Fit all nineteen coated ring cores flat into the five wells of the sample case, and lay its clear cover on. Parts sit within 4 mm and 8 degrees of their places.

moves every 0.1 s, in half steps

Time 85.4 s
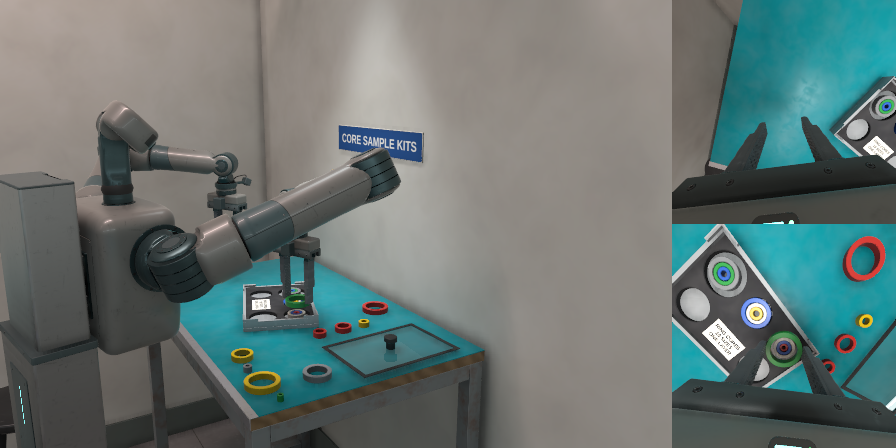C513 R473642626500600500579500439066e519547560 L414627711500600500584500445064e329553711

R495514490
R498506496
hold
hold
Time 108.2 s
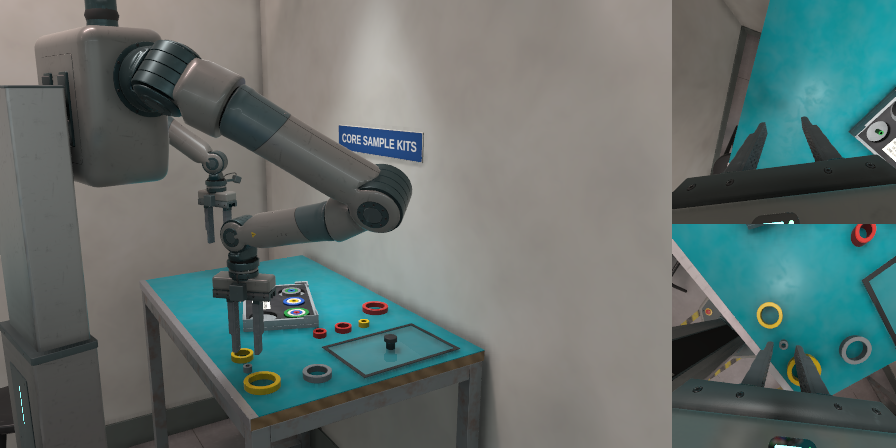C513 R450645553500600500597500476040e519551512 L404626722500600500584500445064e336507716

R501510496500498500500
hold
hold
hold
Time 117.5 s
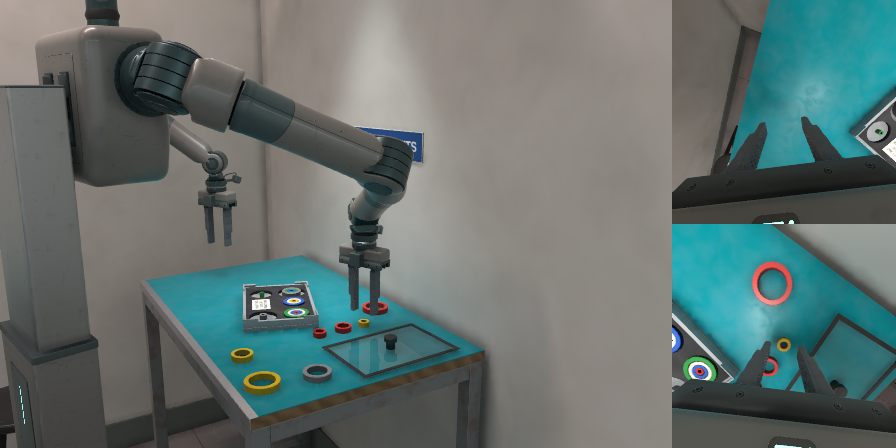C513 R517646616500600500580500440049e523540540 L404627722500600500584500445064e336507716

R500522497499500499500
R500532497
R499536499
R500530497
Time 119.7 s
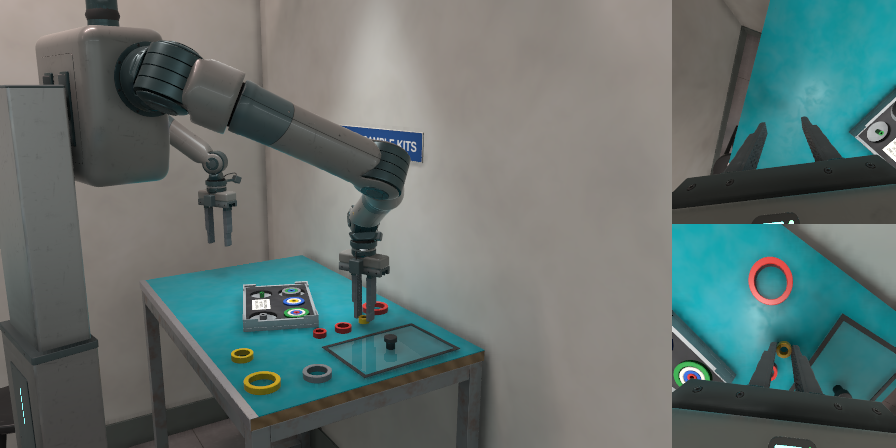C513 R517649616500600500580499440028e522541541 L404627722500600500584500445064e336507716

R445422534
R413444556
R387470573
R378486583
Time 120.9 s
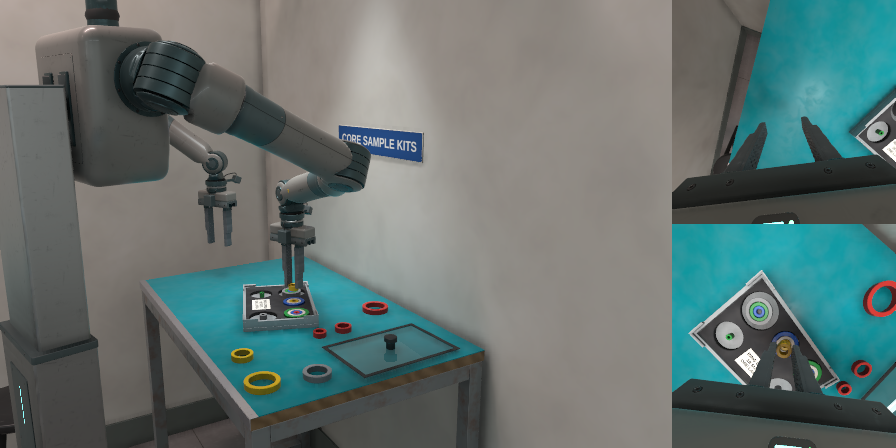C513 R467639651500600499580500440028e503545579 L404627722500600500584500445064e336507716

R378502580
R387506576
R409514561501498499500
R435522541
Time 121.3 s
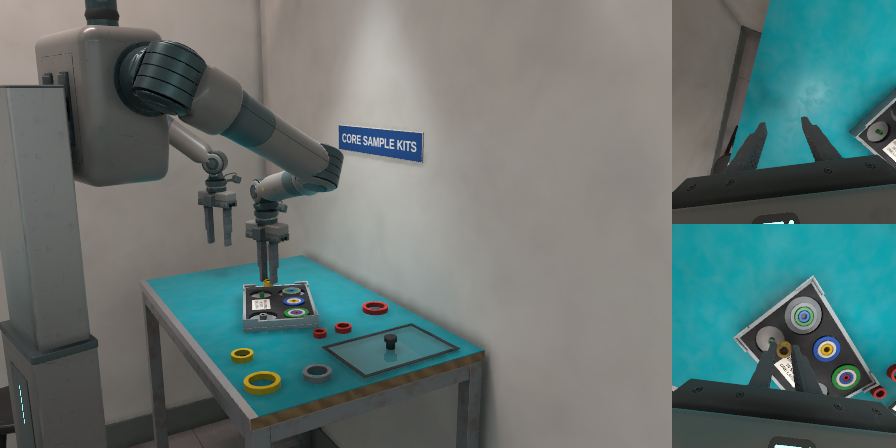C513 R448640664500600499580500440028e488547593 L404627722500600500584500445064e336507716

R463524520
R483518506
R494510500
hold
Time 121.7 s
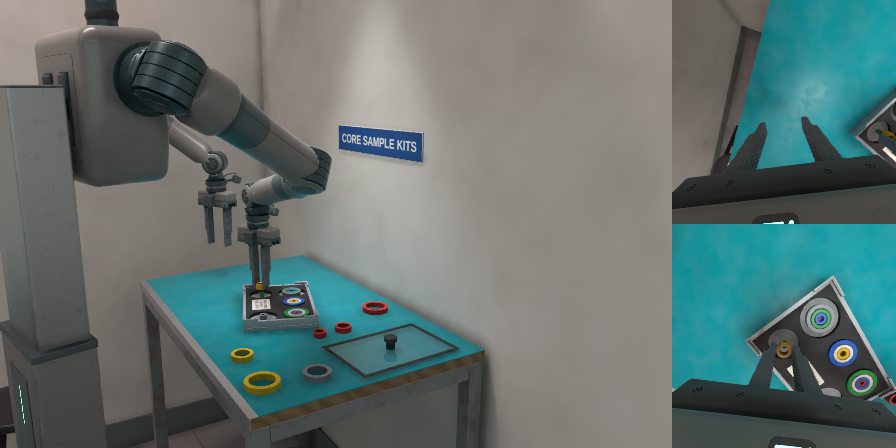C513 R444644666500600500581500441028e483549596 L404627722500600500584500445064e336507716

hold
hold
hold
hold
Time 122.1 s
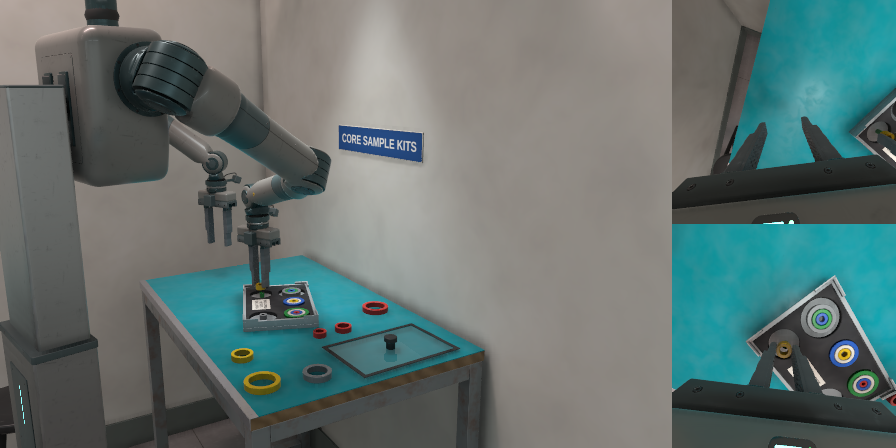C513 R444644667500600500581500441028e483549596 L404627722500600500584500445064e336507716

hold
R503504497
R504510496
R504516496
R501520496
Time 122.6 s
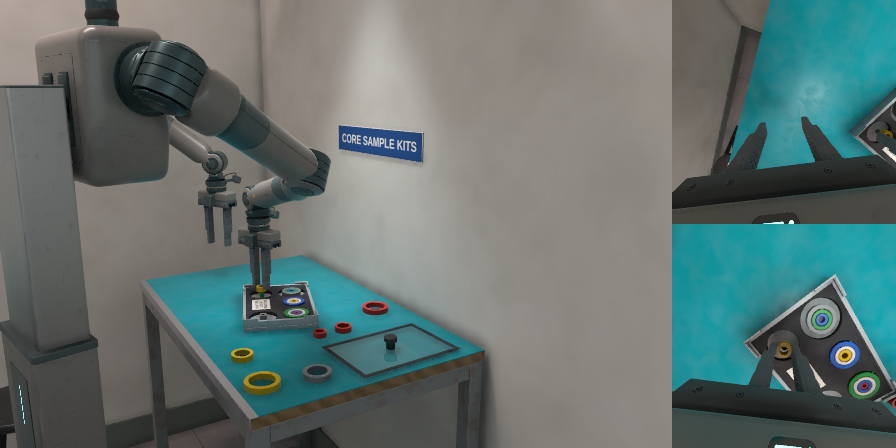C513 R444646666500600500581500441028e482550596 L404627722500600500584500445064e336507716

R499520499
R497520500
R497516500
R499514499
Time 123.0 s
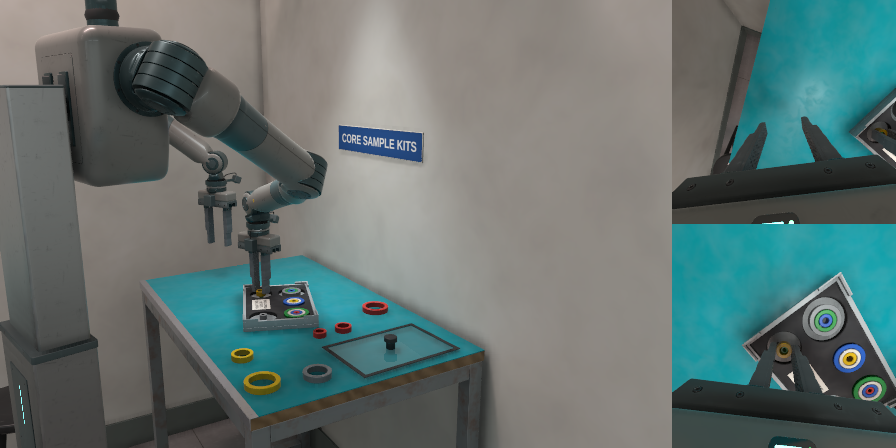C513 R444649667500600500581500441028e480552596 L404627722500600500584500445064e336507716

hold
R500504497
hold
hold
hold
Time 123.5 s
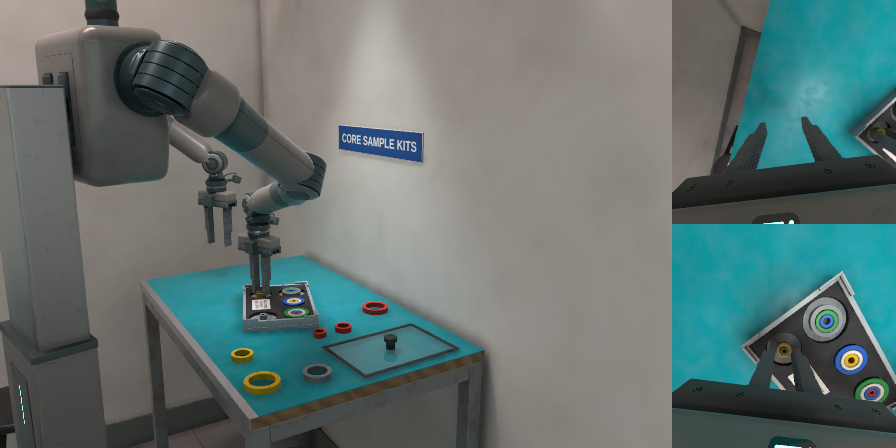C513 R444650667500600500581500441028e480552596 L404627722500600500584500445064e336507716

R500498497500500500510
R500498497500500500506
hold
hold
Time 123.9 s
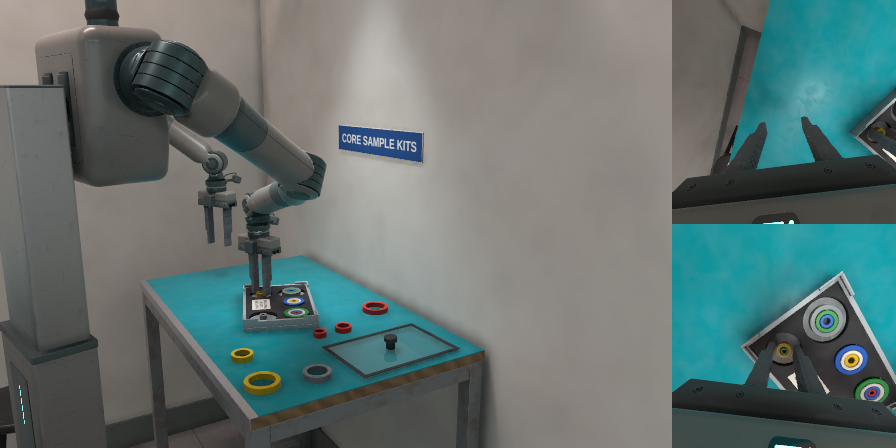C513 R444650667500600500581500441034e480552596 L404627722500600500584500445064e336507716

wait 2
R500484497
R502472491
R519458471501502501500
R536454443e567486456
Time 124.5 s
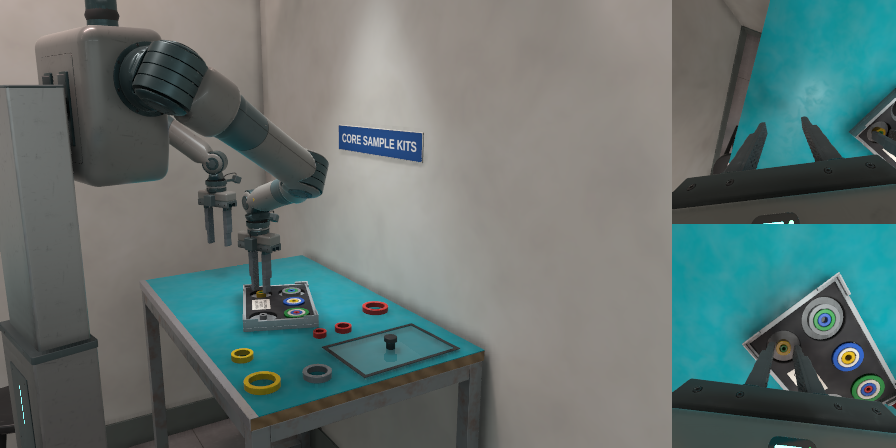C513 R444647666500600500581500441034e482551595 L404627722500600500584500445064e336507716

R557462414500504500500
R569476392500504500521
R575490379500506500500
R578496376500506500500
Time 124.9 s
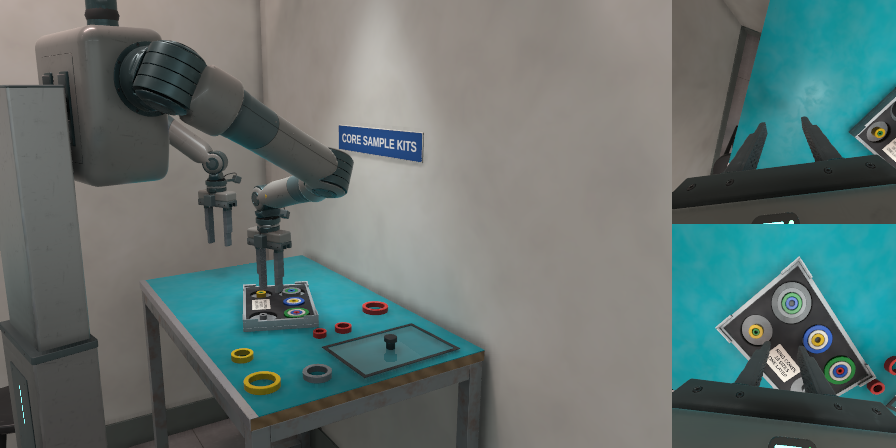C513 R454643651500600501579500439055e497549582 L404627722500600500584500445064e336507716

R578498376499506501500
R578498376499506501500
R577498375499506501500
R578498373
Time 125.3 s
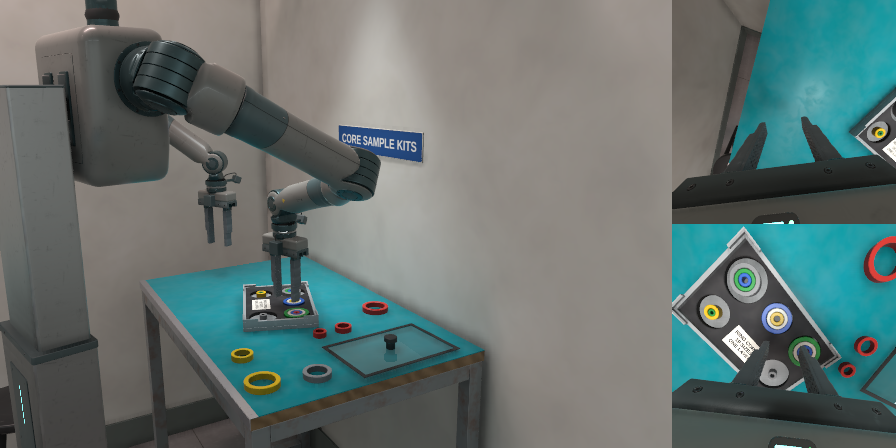C513 R467643632500600501577501436055e511547564 L404627722500600500584500445064e336507716

R578498373499506499500
R579500375
R577502381500506500500
R573504388
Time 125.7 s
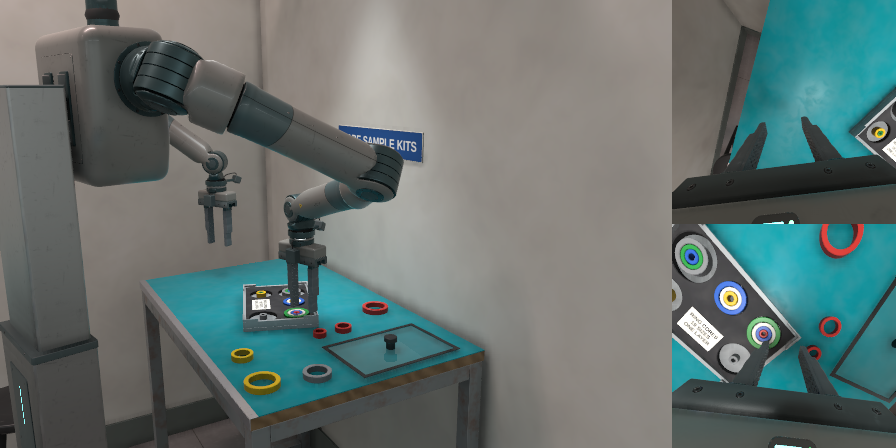C513 R480643613500600501575500434055e520544544 L404627722500600500584500445064e336507716

R558510410499504501500
R544514437
R527516465
R515512487
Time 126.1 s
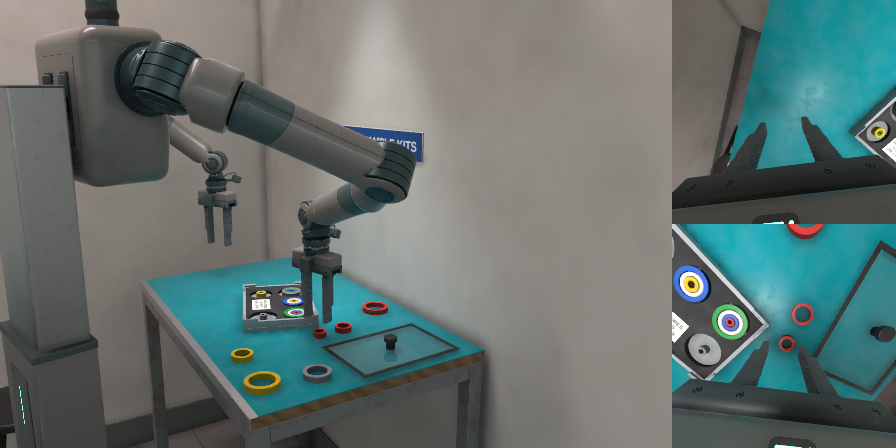C513 R488645601500600500574501433055e523542532 L404626722500600500584500445064e336507716

R507508495
hold
hold
hold
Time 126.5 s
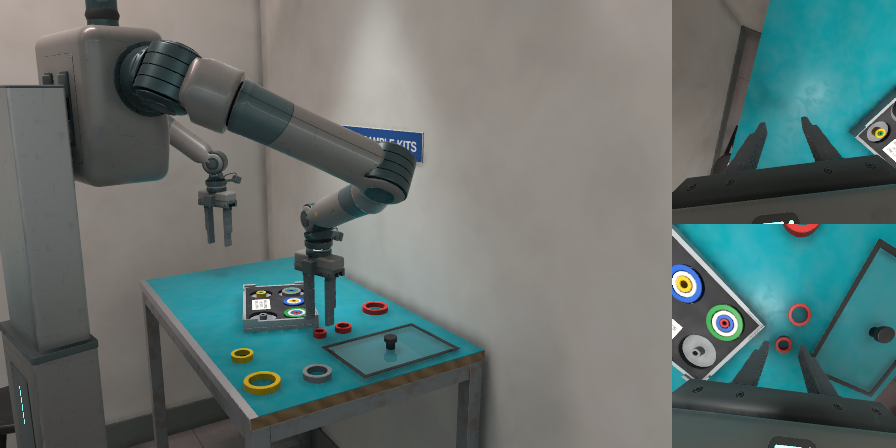C513 R489646601500600500574500433055e523542532 L404627722500600500584500445064e336507716

R499510499
R499524499
R497536497
R498540496
